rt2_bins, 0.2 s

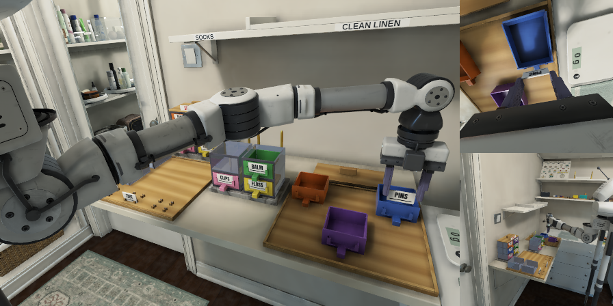R 706 -503 96, 0 1 -100, 0 -100 -1, 53. Base. Camera 89 -408 456, 80 43 -42, 45 -89 -8

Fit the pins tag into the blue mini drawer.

0 129 128 119 128 128 128 143 128 128 128
